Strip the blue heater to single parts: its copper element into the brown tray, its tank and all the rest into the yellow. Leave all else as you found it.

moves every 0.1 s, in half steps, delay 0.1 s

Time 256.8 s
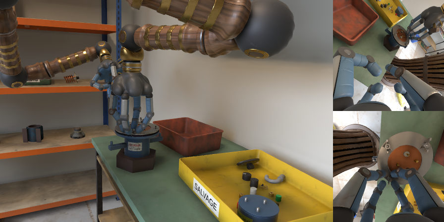C513 R476561455500600500598500481028t500476679i523500679m500524679r476500678e546493378 L448545534536565432530424443014t500500678i534500632m500466632r466500632e334532538

Re479562488
Re476562489
Re474560490
Re471558492
Re469558493
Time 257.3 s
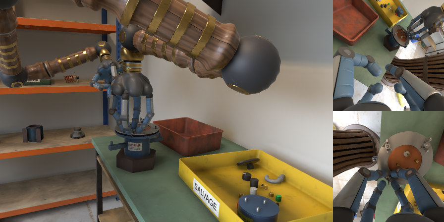C513 R476561455500600500598501481028t500476679i523500679m500524679r476500678e539509375 L448545534536565433530424443014t500500678i534500632m500466632r466500632e334532538

Re466558494
Re466554494
Re466552496
Re465550498
hold
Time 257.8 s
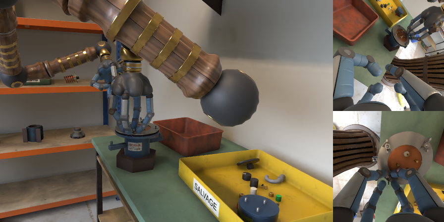C513 R476561455499600500598501481028t500476679i523500679m500524679r476500678e530524373 L448546534536565433530424443014t500500678i534500632m500466632r466500632e334532538

Re491512502
hold
R499500498500500500500
hold
hold
R501498496500498500500t500504500i496500500m500497500r503500500e508488502
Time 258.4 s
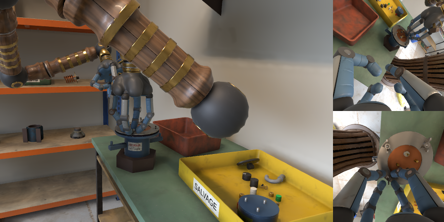C513 R476561455500600500598500481028t500476679i523500679m500524679r476500678e529526373 L448545534536565432530424443014t500500678i534500632m500466632r466500632e334532538

Rt500505500i495500500m500496500r504500500e518476503
R499500496500498500500t500505500m500495500r504500500e520472504
R499498498500498500500t500505500i495500500m500495500r505500500e518474503
R499498498500498500500i499500500m500495500r505500500e518474503
R499500498500494500500t500504498i493500497m500494497r506500497e520470502
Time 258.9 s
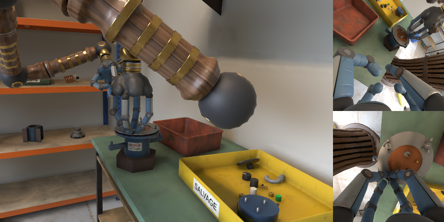C513 R476561455500600500598500483016t500483679i518500679m500518679r481500679e533519374 L448545534536565432530424443014t500500678i534500632m500466632r466500632e334532538

R501500496500482500500t500506497i490500495m500491495r509500495e530454504
R501500498501470502500t500500501i499500500m500499500r501500500e540432507
R499498498501458502500t500501500i498500499m500498499r502501500e546410513
R499498498500448500500t500505497i492498496m500492496r509502496e544400519
R499500498500444500500t500509494i487498492m500486492r514501492e531422515
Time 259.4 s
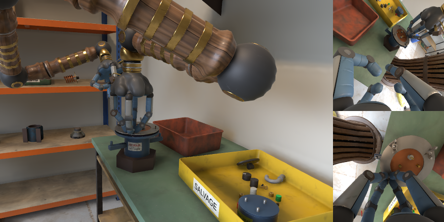C513 R476561455500600500600500509011t500485678i516503678m500516678r484498678e544499378 L448545534536565432530424443014t500500678i534500632m500466632r466500632e334532538

R499498498499444502500t500506497i489497494m500490495r511503494
R499498496501446502500t500504498i491495495m501493496r509505495
R499498496501442502500t500501500i494492497m502496499r506508497e505488497
R499498498499424502500i494490497m503496498r506510497
R499500498500406500500i494489497m504495498
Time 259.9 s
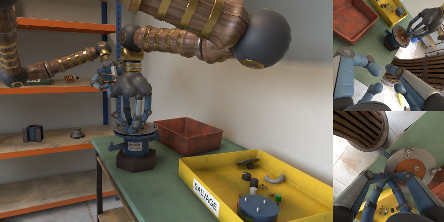C513 R476561455500600500580500560008t500487677i515507678m498514678r485494678e547491379 L448546534536565433530424443014t500500678i534500632m500466632r466500632e334532538

R499500498500400500500
R497500497499402502500e511452513
R499500498499402502500i495497497m498496497r505504497
R499500498501402502500i496498498m497497498r504503498e507452512
R499500498502404501500t500502499m497497499
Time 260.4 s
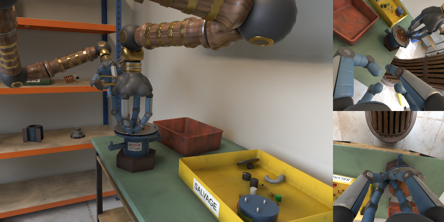C513 R476561455500600499500501600008t500486678i514500678m502514677r485500677e550477383 L448545534536565432530424443014t500500678i534500632m500466632r466500632e334532538

R499500498502404501500i495499498m498496499r505503498
R498500499499402502500t500503498m498496498e504456516
R498500499499402502500r505503497
R498500499500404500500t500502499i497499498m498498499r505503498e504456514
R499500498502404501500r504503498
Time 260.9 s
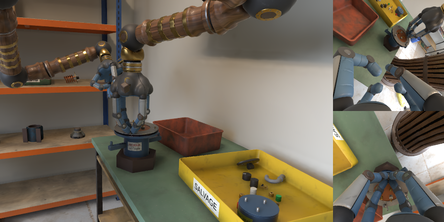C513 R476561455500600500420500560008t500486678i514500678m501513677r485499678e550465387 L448545534536565432530424443014t500500678i534500632m500466632r466500632e334532538

R499500498502402501500t500504498i495500496m498497498r505503497
R499500498500402500500i494500497r505502497e500460515
R498500499500404500500i495500497m497497498
R496500499499404502500t500505498i493500497m497495498r507502497e497460516
R497500497501402502500t500506497i491500495m497493497r508502496
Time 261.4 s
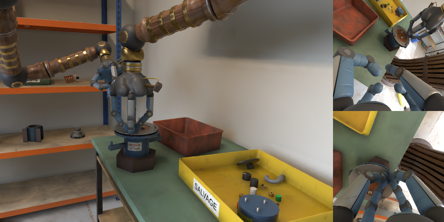C513 R476561455500600500404500473008t500486678i514501677m501513677r485498677e550454392 L448545534536565432530424443014t500500678i534500632m500466632r466500632e333532538

R499500498502402501500
R499500498500404500500t500504498i493499497m497495498r506502497e493468519
R497502497500404500500t500503498i495499497m497497498r505502497
R497500497502402501500i495499498r504502498e491466516
R497500497501402502500t500502499i496499498m497498499
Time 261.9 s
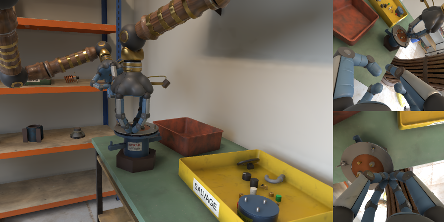C513 R476561455500600500464500407008t500486678i514502678m501513677r486498677e548445396 L448545534536565432530424443014t500500678i534500632m500466632r466500632e333532538

R499502498499410502500t500503499i495499498m498497499
R499502498500444500500t500504498i494498496m498495497r506502497
Rm498495497r505502497
Rt500503498i495498497m498496498r504502498
Rt500502499i495498498
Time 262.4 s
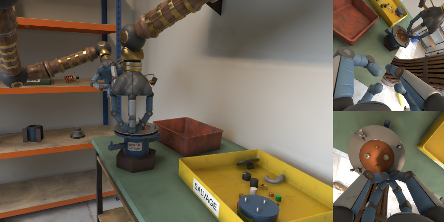C513 R476561455500600500516500401008t500487678i514502677m500514677r486498677e547441398 L448545534536565432530424443014t500500678i534500632m500466632r466500632e333532538

Ri496499498r504501498
Rt500501499i498500499m499499499r501500499
R497502497501506502500t500499500i501500500m500501500r499500500
Re501504496
R497498495500506500500t500498500i502500500m500502500r498500500
R497488495500512500500t500497500i502500500m499502500r497500500
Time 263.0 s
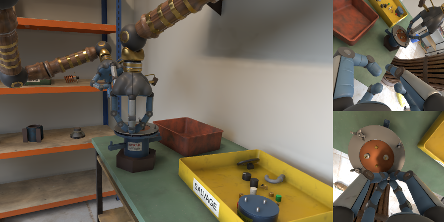C513 R476561455499600500514500401011t500485678i516502678m501515677r485498677e547441397 L448545534536565433530424443014t500500678i534500632m500466632r466500632e333532538

R499478498500518500500t500493500i506499500m499506500r493501500
R501476498500528500500t500493501i507498501m499506501r494501501
R501480498500538500500i505498501m500506501r495501501
R501490498500562500500i503499501e502508494
R501498496500584500500t500499500m500502501r498501501e505518491
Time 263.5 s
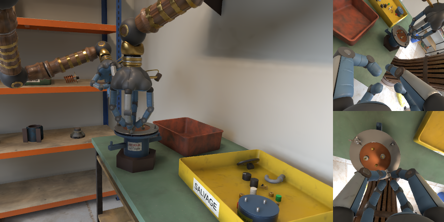C513 R476556455499600500487500401025t500477679i522501678m500522678r478499678e548440395 L448545534536565432530424443014t500500678i534500632m500466632r466500632e333532538

R499500498500594500500t500499500
R499498498500596500500m500501501
R499498496498596499500e504530493
R499500498498596499500
R498500499500596500500e505528491
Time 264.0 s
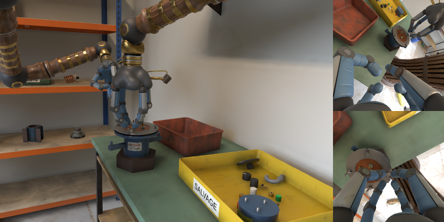C513 R476556455499600500414499449028t500476679i523501679m500524679r477500679e550448391 L448545534536565433530424443014t500500678i534500632m500466632r466500632e333532538

R501500498500594500500
R501500496500594500500
R499500496498596499500e502534492
R499500498498596499500
R499500498500596500500e500530492
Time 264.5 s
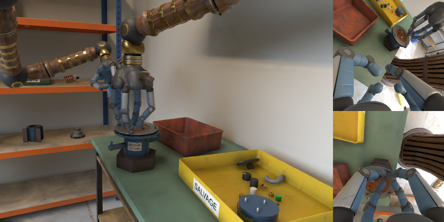C513 R476556455499600500407499536028t500476679i523501679m500524679r477500679e551457388 L448545534536565433530424443014t500500678i534500632m500466632r466500632e334532538

R499500498500596500500
R499498498500596500500
R499500498500596500500e501536488
R501500496498596499500
R499498498498594499500
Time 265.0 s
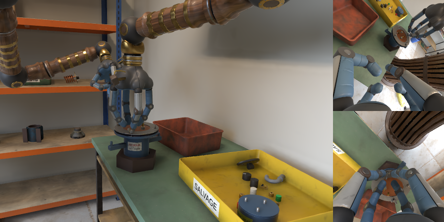C513 R476556455499600500472499596028t500476679i523501679m500524679r477500679e551466385 L448546534536565433530424443014t500500678i534500632m500466632r466500632e333532538

R499498498500594500500e496536491
R499500496500596500500
R501500498500596500500
R501500498501596498500e494540492
R499500498498596499500
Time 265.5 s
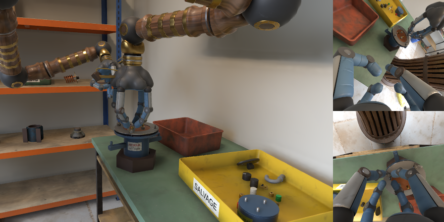C513 R476556455499600500559500581028t500476679i523501679m500524679r477500679e550477382 L448545534536565433530424443014t500500678i534500632m500466632r466500632e334532538

R499500498500596500500e492540491
R499500498500596500500
R499500496500592500500
R499508496500566500500e492532493
R499518498501530498500
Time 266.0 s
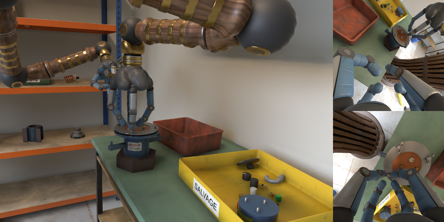C513 R476556455499600500600501506028t500476679i523501679m500524679r477500679e548488379 L448545534536565433530424443014t500500678i534500632m500466632r466500632e334532538

R499522498501508498500
R499520498500502500500
R499512496
R501504498
hold
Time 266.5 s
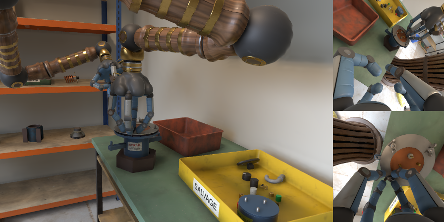C513 R476561455499600500600501498028t500476679i523501679m500523679r477500679e547491379 L448545534536565433530424443014t500500678i534500632m500466632r466500632e334532538

R499500498
Rt500501500i499499500m500499500r501500500
R499500498500498500500t500505500i496499500m500495500r504500500
R501498498501498498500
R501498498501498498500t500505500i495500500m500495500r505500500
R499498496500496500500t500504500i495500500m500496500r505500500
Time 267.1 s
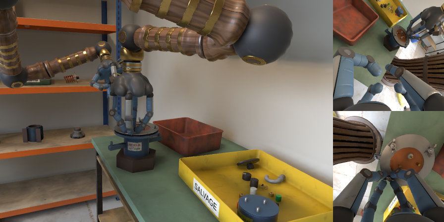C513 R476561455500600500600500499018t500481679i519500679m500519679r480500679e547490379 L448545534536565432530424443014t500500678i534500632m500466632r466500632e334532538

R499498496500484500500t500502499i496500498m500496498r504500498
R501500498500468500500t500501500i499500500m500499500r501500500
R501500498500442500500t500502499i497500498m500496498r503500498e508466509
R501498498500418500500t500505498i492500497m501491496r507500497
R499500498500404500500t500509495i487500493m502486492r513500493e511450513
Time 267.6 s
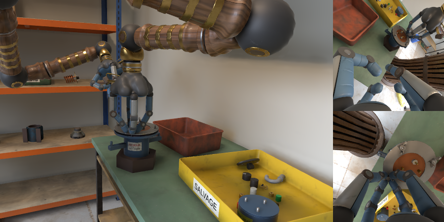C513 R476561455501600500591500541013t500484678i515500677m499516678r485500677e548484381 L448545534536565433530424443014t500500678i534500632m500466632r466500632e334532538

R499498498500402500500t500510494i488500493m502486492r513500493
R499498496499402502500i489501494e509448511
R499498496499402502500t500507496
R499498498500402500500
R499500498500402500500e504454516
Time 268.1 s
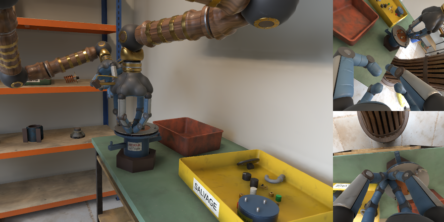C513 R476561455501600500521500598009t500486677i513499677m499514678r486500677e550471385 L448545534536565432530424443014t500500678i534500632m500466632r466500632e333532538

R499500498500402500500
R499498498500402500500
R499498498499402502500e501458513
R499500498499402502500
R499500498500400500500e497458518
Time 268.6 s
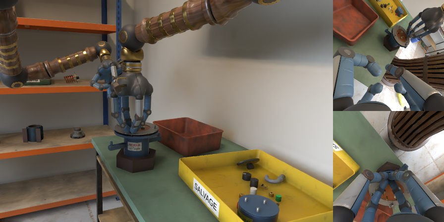C513 R476561455500600500434500575009t500486677i513499677m499514677r486500677e550459390 L448546534536565432530424443014t500500678i534500632m500466632r466500632e334532538

R499500498500400500500
R499500498500402500500e495462517
R499500498500402500500
R501500498500402500500e493462517
R499500498500402500500i490503494m501489494r511499494
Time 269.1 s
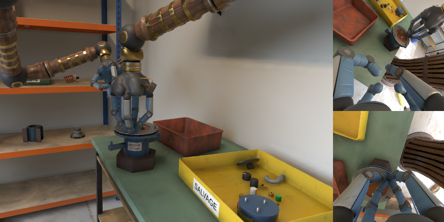C513 R476561455500600500400500491009t500486677i513499677m499514677r486500677e549448395 L448545534536565432530424443014t500500678i534500632m500466632r466500632e334532538

R499500498500402500500
R499500498499402502500e495466511
R499500498499402502500
R499500498502402501500e489466516
R499500498502402501500
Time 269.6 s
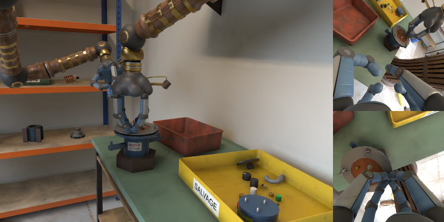C513 R476561455500600500448500414009t500486677i513499677m499514677r487500677e546438399 L448545534536565432530424443014t500500678i534500632m500466632r466500632e334532538

R499500498500402500500
R499500498500402500500e489472516
R499500498500428500500
R499500498500468500500
hold
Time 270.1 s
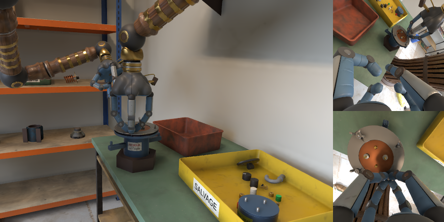C513 R476561455500600500516500401009t500486677i513500677m499514677r487500677e544432402 L448545534536565432530424443014t500500678i534500632m500466632r466500632e333532538

hold
R499500498500500500500
hold
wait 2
R499500498502502501500t500506497i491502495m501491495r509498495
R499502498502506501500t500502499i497501498m500497498r503499498
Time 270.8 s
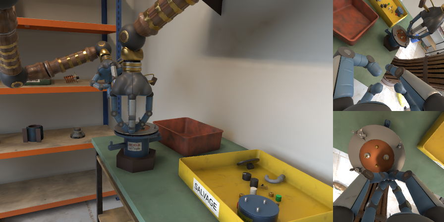C513 R476561455500600500516500401009t500486677i513500677m499514677r487500677e544432402 L448545534536565432530424443014t500500678i534500632m500466632r466500632e333532538

R499500498502506501500t500499500i501500500m500501500r499500500
R499498498502506501500i501500500m500501500r499500500
R499488498500510500500t500498500i502500500m500502500r498500500
R499478498500518500500t500497500i502500500m500502500r498499500
R499476496500526500500t500495500i505500500m500506500r495499500
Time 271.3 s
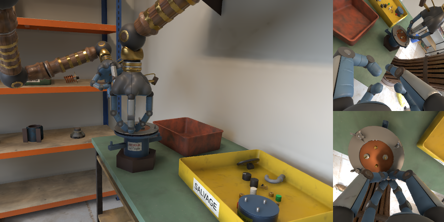C513 R476559455500600500508500400013t500484677i516499677m499516678r484500677e544431401 L448545534536565432530424443014t500500678i534500632m500466632r466500632e333532538

R499480496500536500500t500495501i506501501m500506501r494500501
R501488496499560502500t500495501i506501501m500506501r494500501e503504490
R501496498499582502500e507514490
R501500498500592500500i503500501r497500501
R499500498500594500500
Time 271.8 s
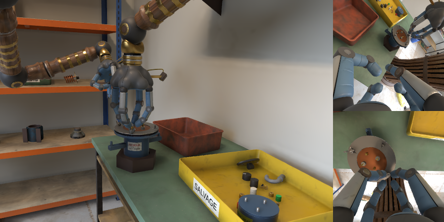C513 R476556455499600500455500411027t500477678i522500678m499523679r478500678e546434397 L448545534536565433530424443014t500500678i534500632m500466632r466500632e334532538

R499500498500594500500m501501500e507526492
R499500498500594500500
R499500498500594500500e507524492
R499500498500594500500
R501498496500592500500
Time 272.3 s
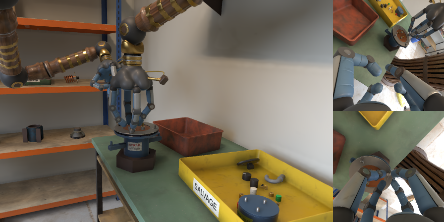C513 R476556455500600501402500480028t500477678i523500679m500524679r477500679e548441394 L448545534536565433530424443014t500500678i534500632m500466632r466500632e333532538

R499500498500592500500e507526492
R499500496500594500500
R499500498500594500500
R501500498500594500500e505532489
R499498498500596500500
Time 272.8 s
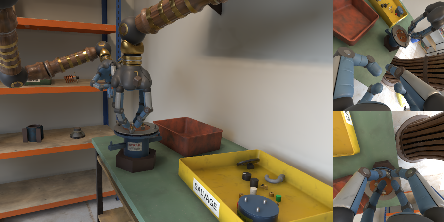C513 R476556455500600501423499564028t500477678i523500679m500524679r476500679e550449391 L448545534536565432530424443014t500500678i534500632m500466632r466500632e334532538

R499498498500598500500e505530489
R499500496499598502500
R501500498500598500500e503532490
R499500498500598500500
R499500498500598500500e500534492
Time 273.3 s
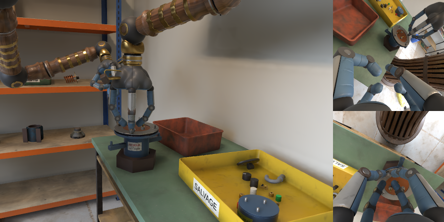C513 R476556455500600500505500600028t500477678i523500679m500524679r476500679e551458388 L448545534536565433530424443014t500500678i534500632m500466632r466500632e333532538

R499500498500598500500
R501498496500598500500e499538487
R499500496500598500500e499538489
R499500498500598500500
R499500498500598500500e496540491
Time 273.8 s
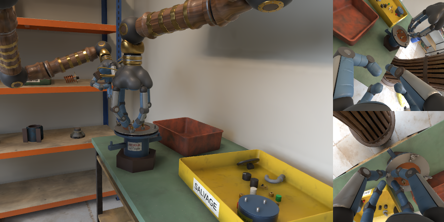C513 R476556455500600500584500555028t500477678i523500679m500524679r476500679e551469385 L448546534536565433530424443014t500500678i534500632m500466632r466500632e333532538

R499504498500582500500
R499514498502546501500
R501522496501516498500
R501522496
R499516498500500500500e499504502
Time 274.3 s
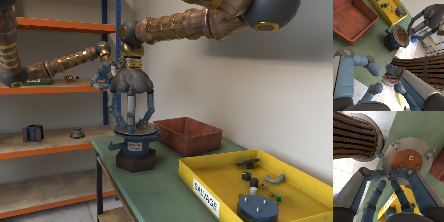C513 R476559455500600500600500508028t500477678i523500679m500524679r476500679e550476383 L448545534536565433530424443014t500500678i534500632m500466632r466500632e333532538

hold
hold
hold
hold
Re499512496
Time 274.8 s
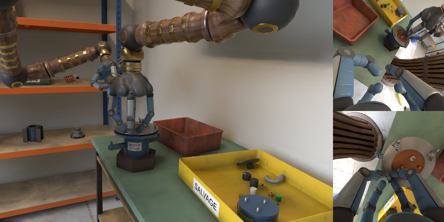C513 R476561455500600500600500509028t500477678i523500679m500524679r476500679e550476383 L448545534536565433530424443014t500500678i534500632m500466632r466500632e334532538

Re496538486
Re489562482
Re487566482
Re484564483
Re482564484
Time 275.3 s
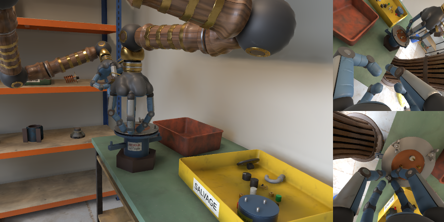C513 R476561455499600500600501509028t500477678i523500679m500524679r476500679e547490379 L448545534536565433530424443014t500500678i534500632m500466632r466500632e334532538

Re479564486
Re477564487
Re474564488
Re474560490
Re471558492
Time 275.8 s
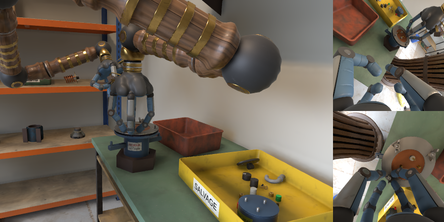C513 R476561455499600500600501508028t500477678i523500679m500524679r476500679e540507375 L448545534536565433530424443014t500500678i534500632m500466632r466500632e334532538

Re469558493
Re468556495
R501500498e466554494
Re464554496
Re461552497
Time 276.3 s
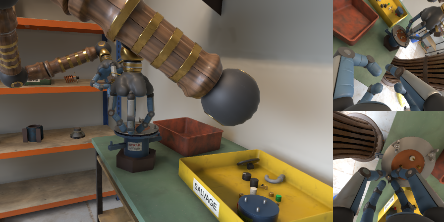C513 R476561455499600500600501508028t500477678i523500679m500524679r476500679e531523372 L448545534536565433530424443014t500500678i534500632m500466632r466500632e334532538

Re467544499
hold
hold
hold
R499498498501498498500t500504500i495500500m500495500r504500500
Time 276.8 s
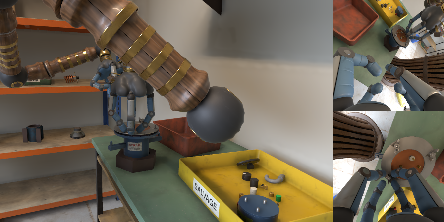C513 R476561455500600500600500508028t500477678i523500679m500524679r476500679e527528372 L448545534536565432530424443014t500500678i534500632m500466632r466500632e334532538

R501498498501496498500e516480503
R501498498t500504500i495500500r505500500e522472502
R501498498500496500500t500504500i495500500m500495500r505500500e526466503
R499498498502482501500t500501500i498500499m500498499r501500499e540444505
R499498498502464501500t500504498i493500497m500493497r506500497e554418507
